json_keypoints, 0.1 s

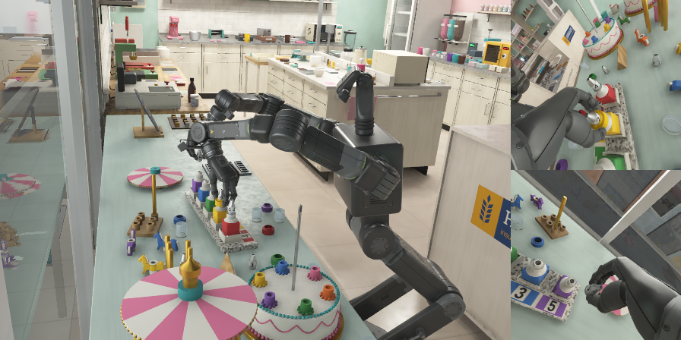R 595 -130 157, 0 1 -100, 97 24 0, 13, tips 17 32 125, 24 61 125, 6 60 125, -10 43 56, -22 42 51. L 519 157 109, 0 1 -100, 63 -78 -1, 32, tips 15 -24 124, 24 -70 125, 6 -71 125, -10 -40 58, -21 -40 53. Base. Camera 548 1541 724, -9 -93 -35, -100 8 5
{"right": {"points": [595.6, -130.9, 277.3, 579.0, -133.7, 157.3, 611.5, -125.7, 157.3], "thumb": [17.0, 32.3, 124.6], "index": [23.9, 60.8, 125.0], "middle": [6.1, 60.5, 124.9], "ring": [-9.9, 43.4, 55.6], "little": [-21.8, 41.8, 51.0]}, "left": {"points": [519.1, 155.8, 229.5, 534.8, 136.4, 109.3, 502.4, 176.7, 109.7], "thumb": [15.0, -23.7, 124.1], "index": [24.0, -70.3, 125.1], "middle": [6.2, -70.5, 124.8], "ring": [-9.7, -40.2, 57.9], "little": [-21.4, -39.9, 52.7]}, "base": [0.0, 0.0, 0.000]}

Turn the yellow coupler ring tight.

{"right": {"points": [595.5, -131.3, 277.2, 585.4, -132.6, 157.2, 604.8, -127.8, 157.2], "thumb": [17.5, 45.4, 120.6], "index": [22.2, 53.5, 122.2], "middle": [5.7, 55.4, 122.9], "ring": [-10.1, 43.0, 55.7], "little": [-21.4, 41.7, 51.3]}, "left": {"points": [518.2, 157.1, 228.7, 522.1, 139.0, 108.7, 514.9, 175.3, 108.7], "thumb": [16.0, -38.2, 121.1], "index": [22.9, -63.4, 124.2], "middle": [6.3, -65.5, 123.3], "ring": [-9.8, -41.1, 56.7], "little": [-21.2, -40.3, 51.7]}}
